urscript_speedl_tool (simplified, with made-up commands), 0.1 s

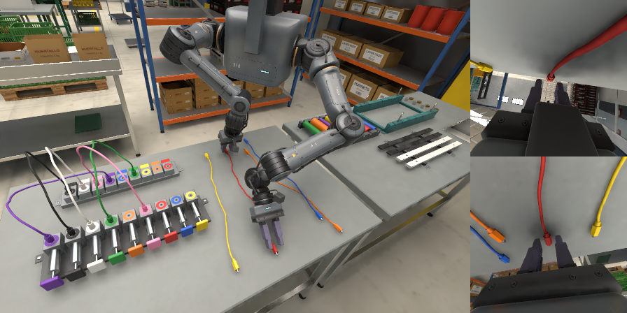R 7 646 810, -13 94 32, -93 0 -38, 28. L 168 646 349, 27 57 -77, 95 0 33, 28. Base. Camera 678, 5 65 76, 100 -7 0

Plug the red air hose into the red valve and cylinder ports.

right: speedl(in_tool([0.013, -0.001, 0.037, 0.00, 0.00, 0.00]), a=5)
right: rq_move(178)
left: speedl(in_tool([0.026, 0.003, 0.019, 0.00, 0.00, 0.00]), a=5)
left: rq_move(178)
set_base([0.000, 0.000, 0.00])
